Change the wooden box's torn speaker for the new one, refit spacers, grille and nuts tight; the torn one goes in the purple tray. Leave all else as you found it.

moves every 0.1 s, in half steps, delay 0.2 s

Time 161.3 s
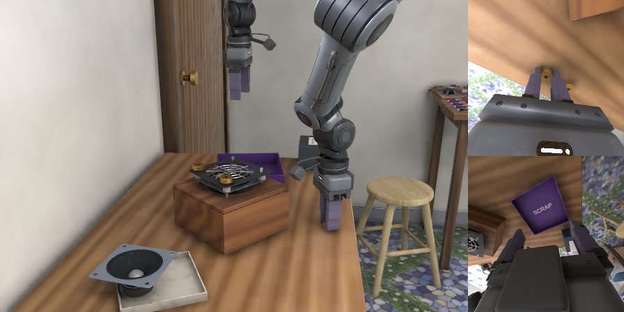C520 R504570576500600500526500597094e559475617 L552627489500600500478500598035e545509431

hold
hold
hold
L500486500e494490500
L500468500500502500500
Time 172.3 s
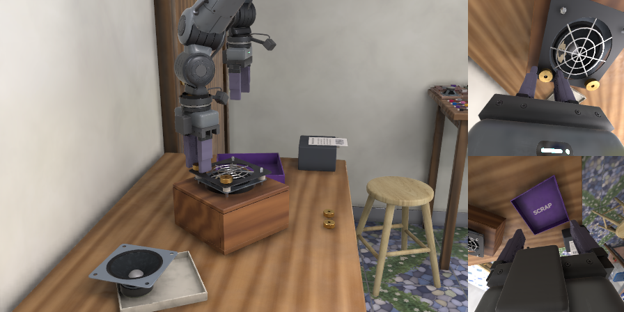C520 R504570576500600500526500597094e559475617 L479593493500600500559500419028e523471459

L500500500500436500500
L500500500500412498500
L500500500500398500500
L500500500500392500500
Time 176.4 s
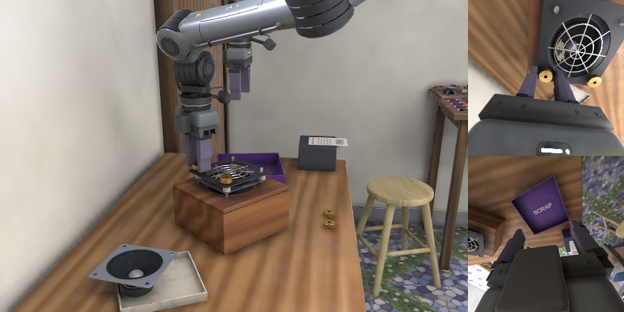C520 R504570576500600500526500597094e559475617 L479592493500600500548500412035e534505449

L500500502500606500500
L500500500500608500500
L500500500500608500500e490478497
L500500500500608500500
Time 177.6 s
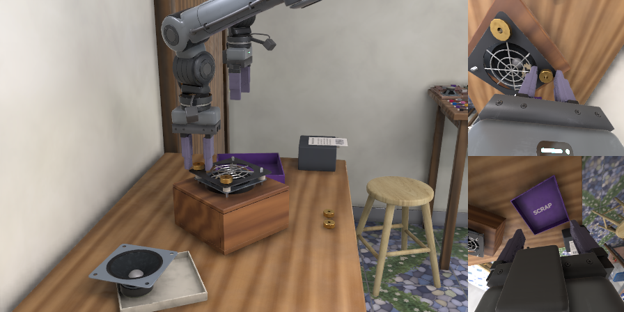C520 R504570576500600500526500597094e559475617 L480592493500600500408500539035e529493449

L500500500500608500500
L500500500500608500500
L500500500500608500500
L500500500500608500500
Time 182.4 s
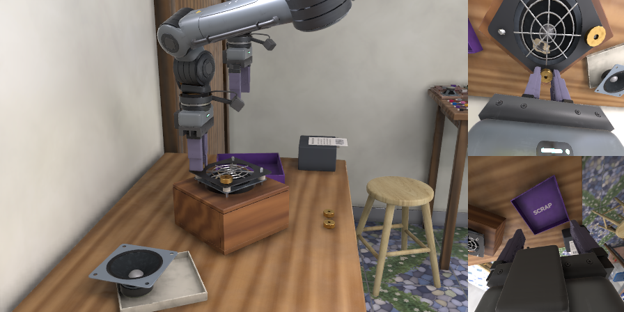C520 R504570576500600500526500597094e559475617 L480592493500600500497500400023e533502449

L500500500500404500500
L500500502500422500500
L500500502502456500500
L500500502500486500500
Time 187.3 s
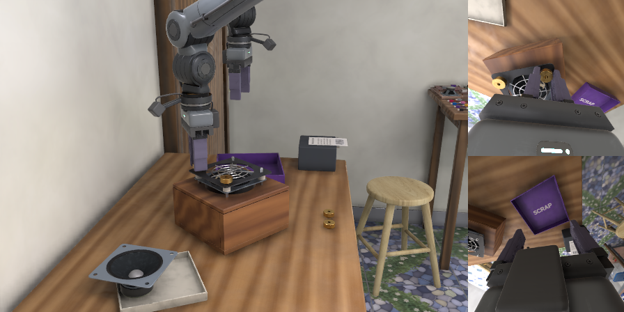C520 R504570576500600500526500597094e559475617 L480592493500600500451500587025e528489450

L500500500498392500500
L500500500498392500500
L500500500500392500500e506514496
L500500500500392500500
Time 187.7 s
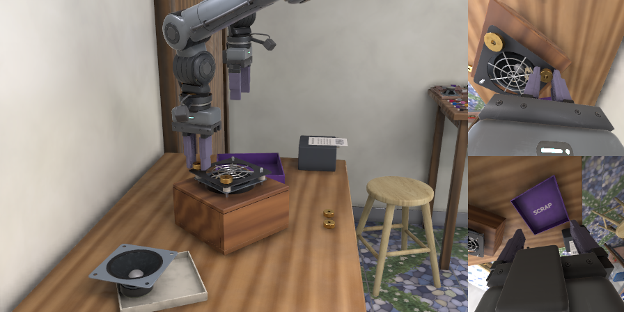C520 R504570576500600500526500597094e559475617 L480592493500600500402500521025e530494449

L500500500500392500500
L500500500500394500500
L500500500500392500500
L500500500500392500500
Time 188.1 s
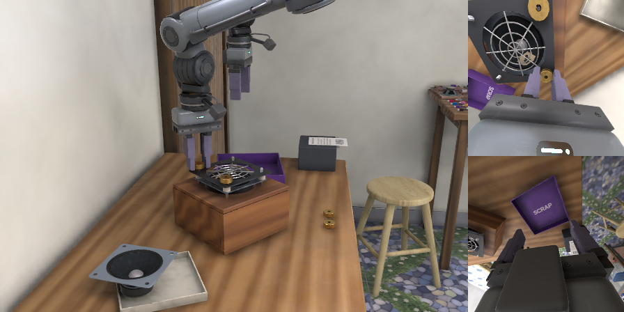C520 R504570576500600500526500597094e559475617 L480592493500600500418500442025e531498449

L500500500500392500500
L500500500500392500500e506512500
L500498500500392500500
L500496500500396500500
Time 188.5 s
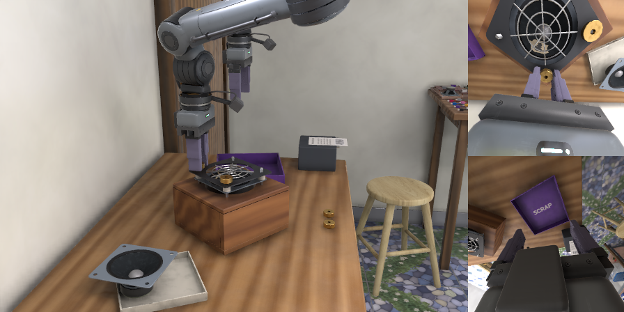C520 R504570577500600500526500597094e559475617 L480592493500600500488500401025e533502449

L500496500500408500500
L500498500500428500500
L500498500500460500500
hold
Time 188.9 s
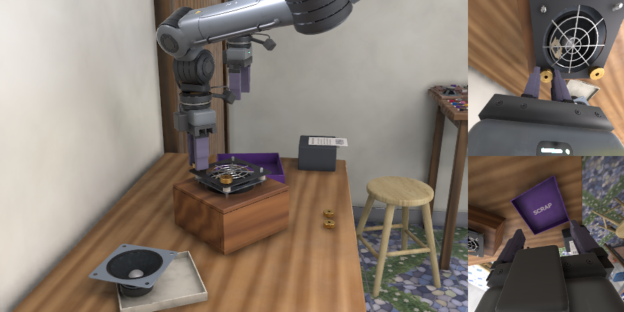C520 R504570576500600500526500597094e559475617 L480591493500600500558500419025e534505449

L500500500500498500500
hold
L500498500
L500488500
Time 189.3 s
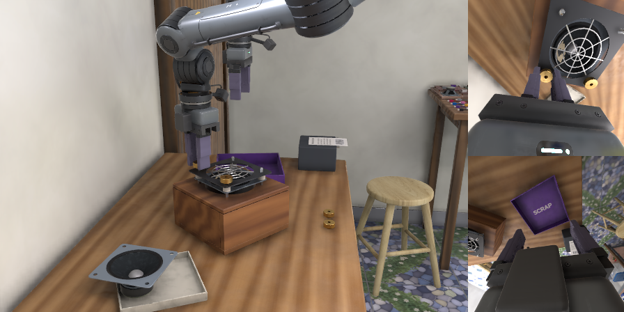C520 R504570576500600500526500597094e559475617 L480591493500600500567500426025e534505449

L504478498500502500500
L525474494500510500500e507490466
L553478488500524500500e510480443
L574490480500552500500e512462427
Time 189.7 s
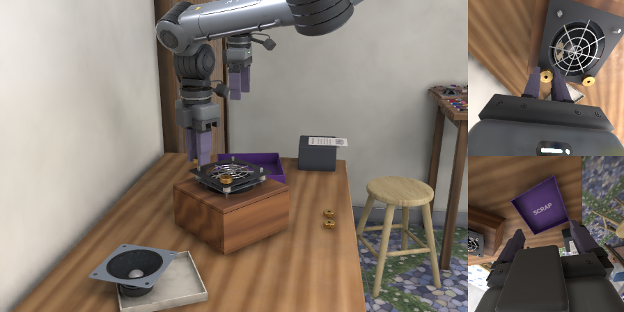C520 R504570577500600500526500597094e559475617 L482587493500600500565500424025e535504446

L588498477500578500500e510448425
L592500477500592498500e515458433
L590502477500600498500e516462443
L588500477500602498500e518464449
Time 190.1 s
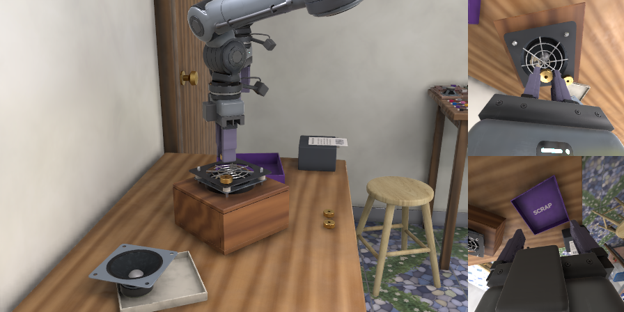C520 R504570576500600500526500597094e559475617 L500586488499600500517500401025e538495430

L586500477500600498500
L586500479500600498500
L588500479500600500500
L586502479500600500500
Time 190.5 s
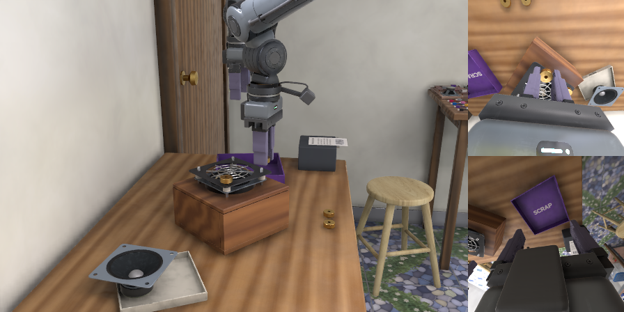C520 R504570576500600500526500597094e559475617 L520586483500600500442500419025e543490419

L586506477500602498500
L580518478500600498500e524496474
L576534482500600500500e524508480
L561554487500600500500
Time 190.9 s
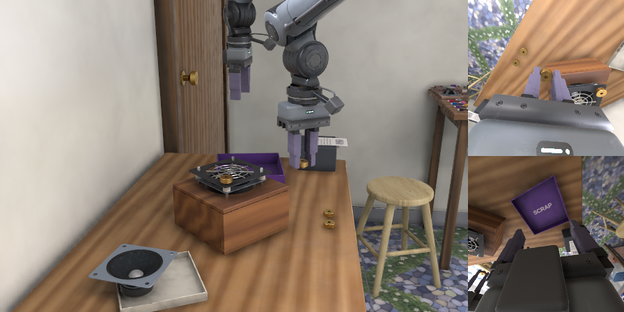C520 R504570576500600500526500597094e559475617 L539588478500600500401500483025e549488412

L545570489502600500500
L525580494502600500500
L510586497500600500500
L502590500500588502500e488532529
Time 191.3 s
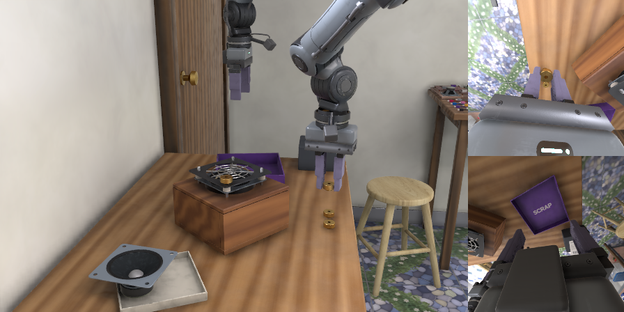C520 R504570576500600500526500597094e559475617 L549603476501600500417501556025e552494412

L500588500502570502500
L500572498502544500500
L500552498500518500500
L498532500
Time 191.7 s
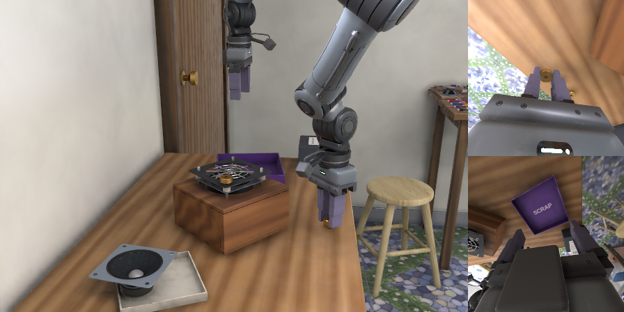C520 R504570577500600500526500597094e559475617 L550622475500600500457500590025e550502418

L500520500500502500510
L500510500
L500504500
hold
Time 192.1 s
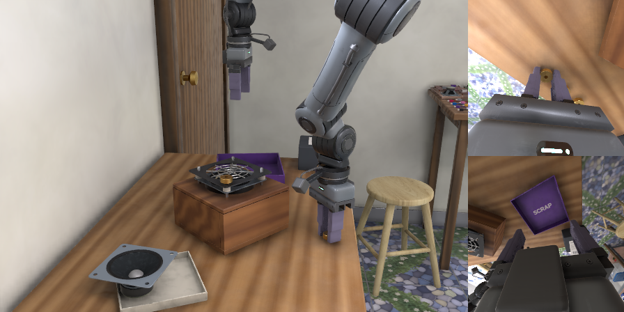C520 R504570576500600500526500597094e559475617 L550627475500600500459500591025e550505420

hold
hold
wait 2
L500486500
L500468500500502500500
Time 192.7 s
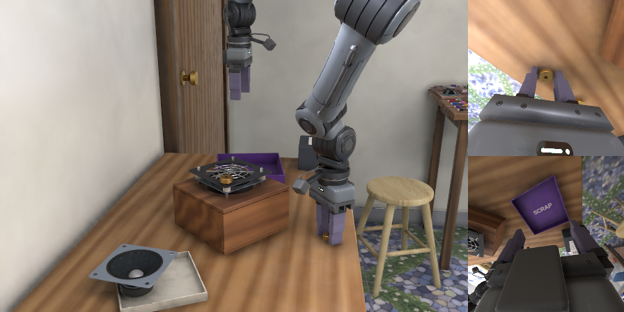C520 R504570576500600500526500597094e559475617 L549627475500600500459500591035e550505420

L498440500500518500500
L500418500500542500500
L500408500500570500500
L498408500500592500500e487442483
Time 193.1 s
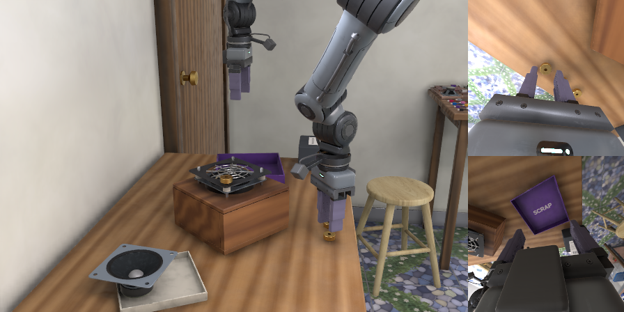C520 R504570577500600500526500597094e559475617 L549615476500600500474500597035e550498416

L488412499500602500500
L474418500500604500500
L456430499498604500500
L436444499498604500500
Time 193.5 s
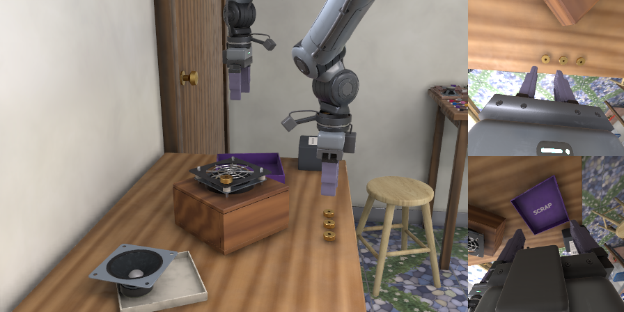C520 R504570576500600500526500597094e559475617 L547595475499600500547500588035e548486412

L420464498500604498500
L414482497500604498500e479474514
L412492499500604500500e472476526
L410498499500604500500
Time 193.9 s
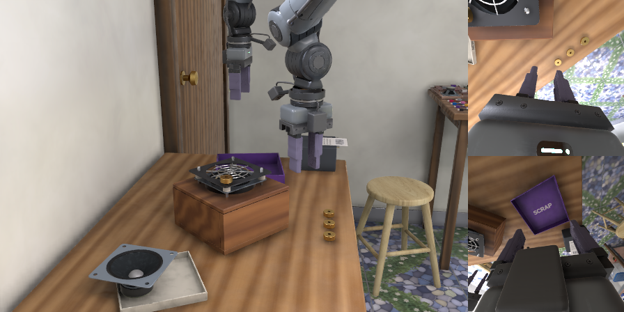C520 R504570576500600500526500597094e559475617 L530586475500600500596500528035e545479413

L410500499500604500500
L410500499500600500500
L410500499500586500500
L416502500500566502500
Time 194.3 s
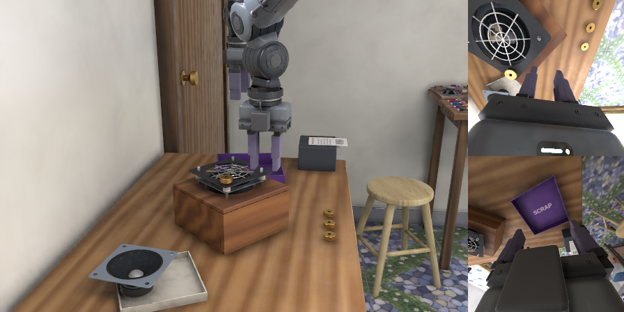C520 R504570576500600500526500597094e559475617 L510586475501600500587499452035e538476421

L438506499500534502500
L462508499500506500500
L482506499
L494502500
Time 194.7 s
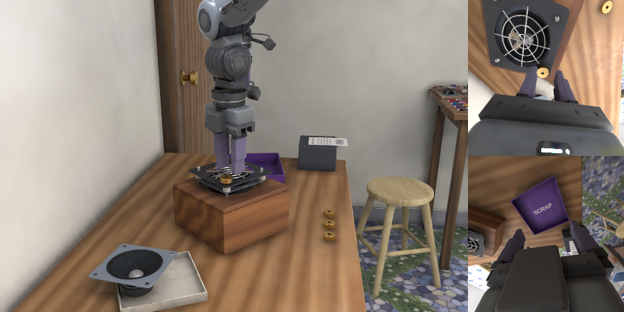C520 R504570576500600500526500597094e559475617 L496587475500600500570500428035e534476428

hold
hold
L502512500
L502522500500498500500
L502524500
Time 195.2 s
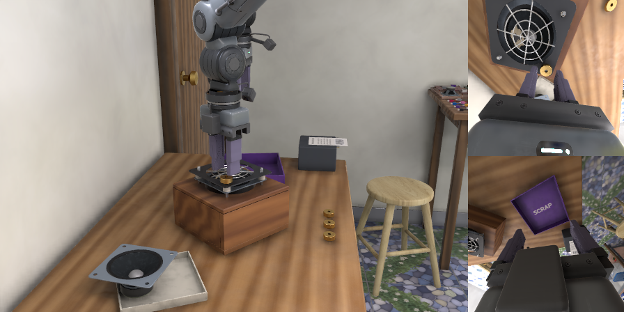C520 R504570576500600500526500597094e559475617 L495587474500600500570500429035e534476428

L500522500500498500465
L500514500
L500506500
hold
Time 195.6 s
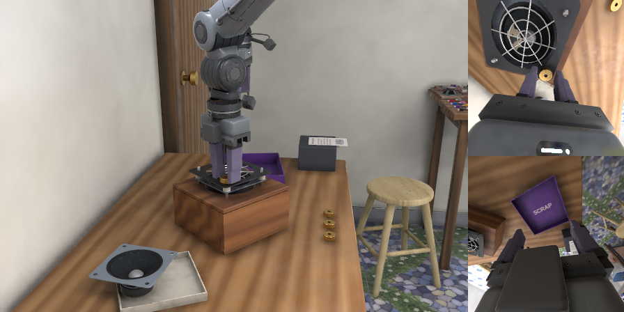C520 R504570576500600500526500597094e559475617 L495593475500600500571499430035e533479430

L500502498500496502500
L500502498500480502500
L500502500500460500500
L500502500500430500500e502506498
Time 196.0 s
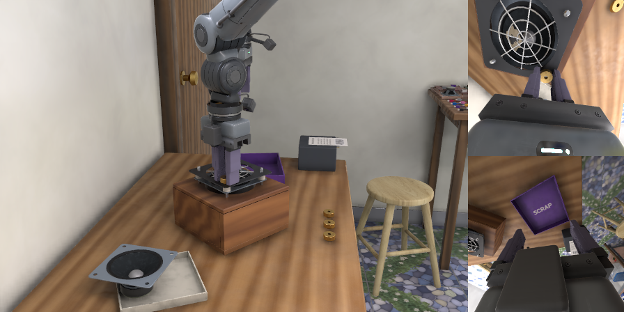C520 R504570577500600500526500597094e559475617 L495593475500600500573500432025e534479429

L500500500500404500500
L500500500500394500500
L500500500500390500500
L500500500500390500500
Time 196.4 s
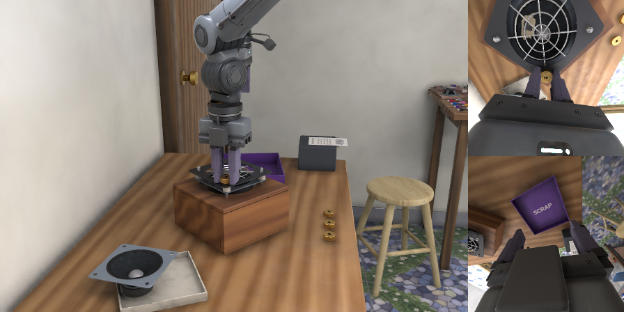C520 R504570577500600500526500597094e559475617 L495593475500600500599500484023e535482428

L502500500500392500500
L502500500500392500500
L502500500500392500500
L502500500500392500500
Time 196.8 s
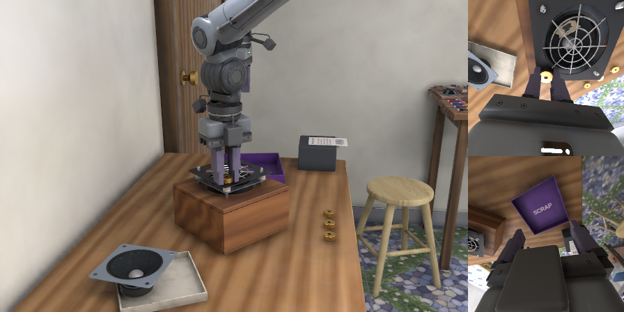C520 R504570576500600500526500597094e559475617 L495593475500600500578500563023e537486427

L502500500500392500500
L502500500500392500500e504510498
L502500500500392500500
L502500500500392500500
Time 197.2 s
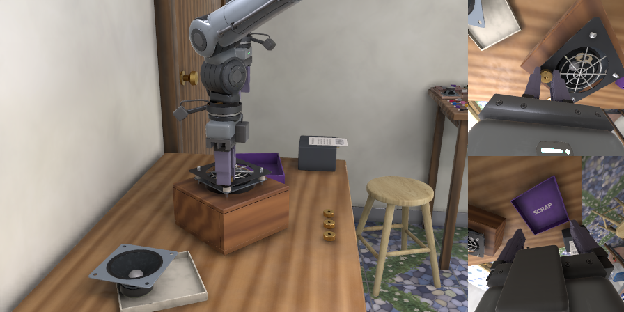C520 R504570577500600500526500597094e559475617 L495593474500600500506500600023e538490426

L502500500500392500500
L502500500500392500500
L502500502500392500500
L502500502500392500500
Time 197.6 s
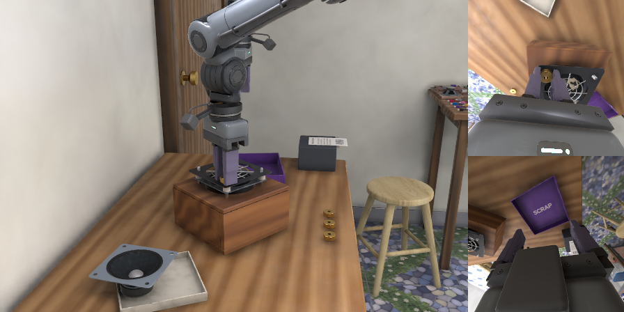C520 R504570577500600500526500597094e559475617 L495593474500600500430500571023e540493425

L502500502500392500500e504510500
L502500502500392498500
L502500502500392500500
L502500502500392500500
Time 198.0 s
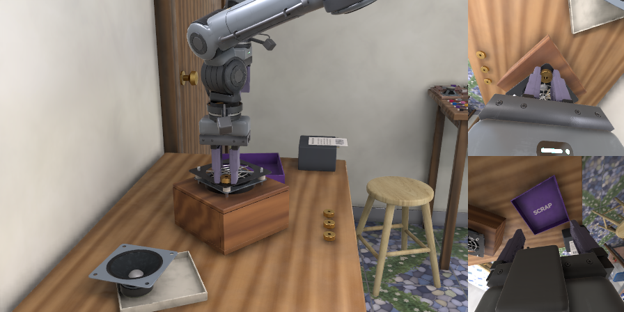C520 R504570576500600500526500597094e559475617 L495593474500600500400500496023e541496425

L500500502500392498500
L500500502500392500500
L500500502500392500500
L500500502502392500500e498496500
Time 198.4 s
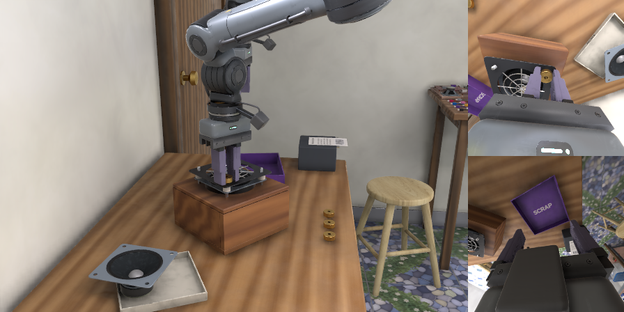C520 R504570576500600500526500597094e559475617 L495593474500600500436500423023e543500425

L500500502500392500500
L500500500500392500500
L500500500500396500512
L500500500500418500500e504506500
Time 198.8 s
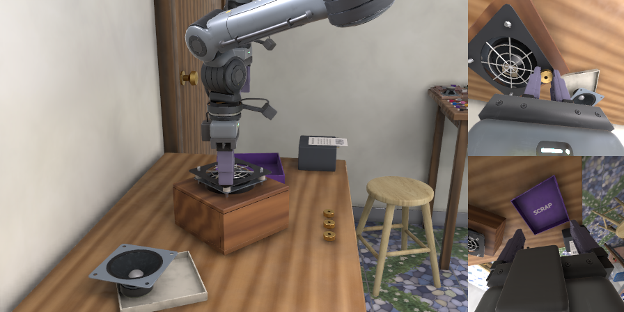C520 R504570576500600500526500597094e559475617 L495593474500600500513500401023e544501426

L500500500500444500500
L500500500500470500500
hold
hold
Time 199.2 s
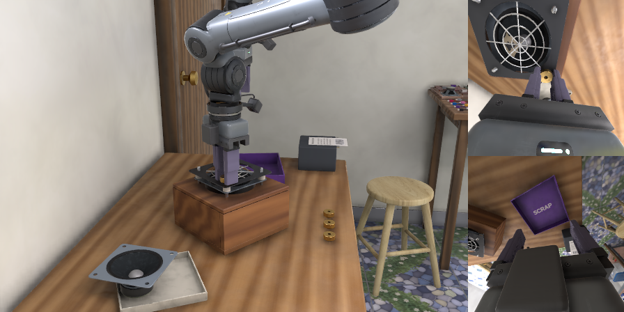C520 R504570577500600500526500597094e559475617 L495593475500600500563500422033e544502426

hold
hold
hold
L500500500500524500500
L500500500500550500500
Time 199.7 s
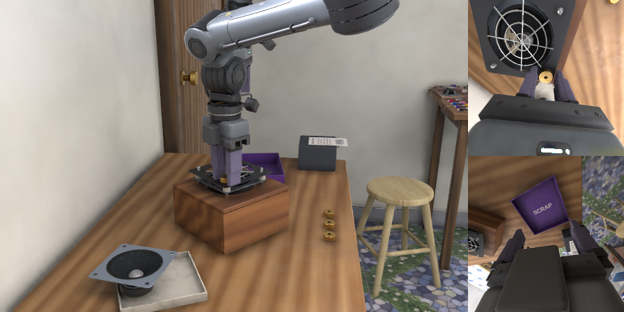C520 R504570576500600500526500597094e559475617 L495593474500600500564500423035e544502426

L500500500500576500500
L500500500500598500500
L500500500500606500500
L500500500502608500500
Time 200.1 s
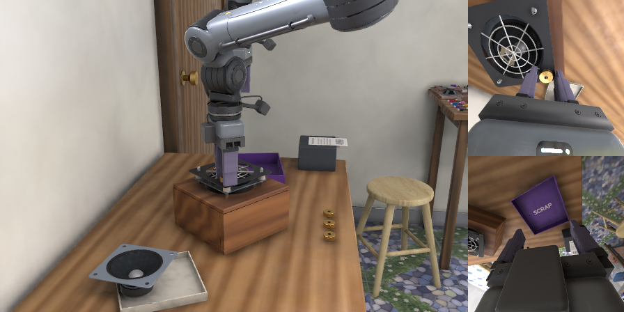C520 R504570576500600500526500597094e559475617 L495593474500600500514500401035e544501426

L500500500500608500500e490480497
L500500498500608500500
L498500500500608500500
L500500500500608500500
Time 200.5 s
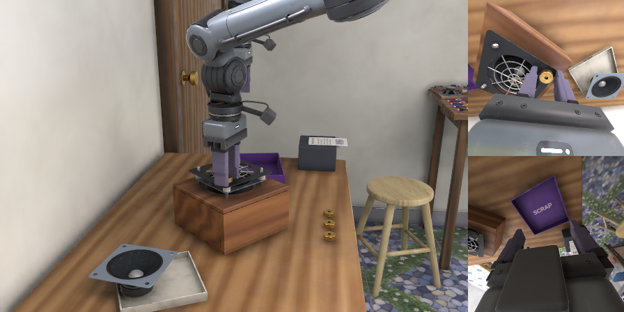C520 R504570576500600500526500597094e559475617 L495593475500600500436500423035e542497425

L500500502500608500500
L500500500500608500500
L500500500500608500500e492480501
L500500500500608500500
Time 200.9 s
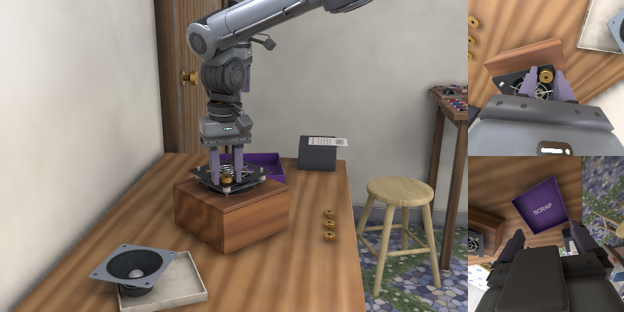C520 R504570577500600500526500597094e559475617 L495593475500600500400500496035e540494426

L500498500500608500500
L502500500500608500500
L500500500500608500500
L498500500500608500500
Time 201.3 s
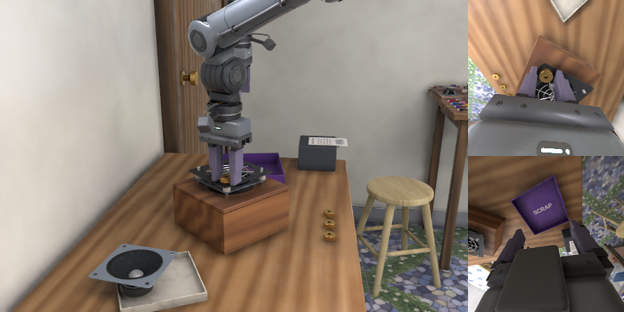C520 R504570577500600500526500597094e559475617 L495593475500600500430500571035e539491426

L500500500502608500500e492480501
L500500500502608500500
L500498498500608500500
L500500500500608500500
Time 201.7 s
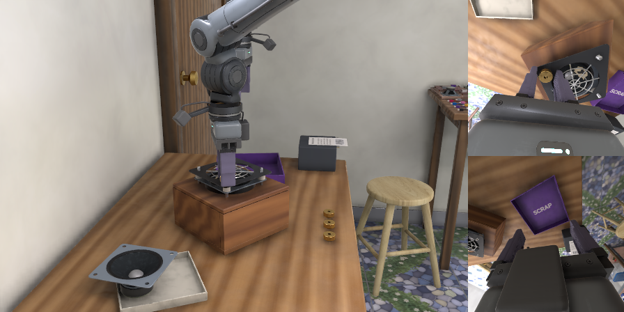C520 R504570576500600500526500597094e559475617 L495593474500600500505500600035e537487426

L500500500500608500500
L500500500500608500500
L500500500500608500500e489480509
L500500500500608500500
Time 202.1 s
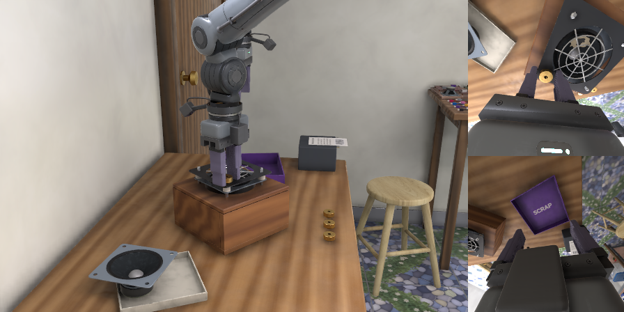C520 R504570576500600500526500597094e559475617 L495593474500600500577500563035e535484428

L500498500500608500500
L500500500502608500500
L500500500502608500500
L500500500500604500465e489476513
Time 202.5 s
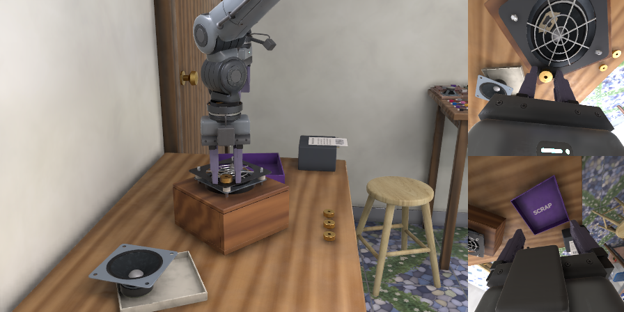C520 R504570577500600500526500597094e559475617 L495593475500600500599500485035e534479429

L500500502500584500500
L498500500500560500500
L500500498500532500500
L500500500500506500500
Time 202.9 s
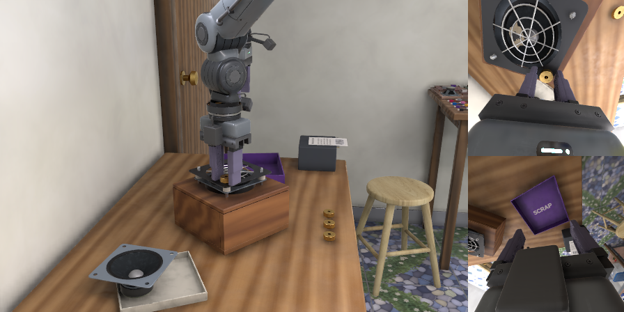C520 R504570577500600500526500597094e559475617 L495593475500600500570500428035e532475431

L500500500500478500500
L500500500500452500500
L500500500500424500500
L500500500500402500500
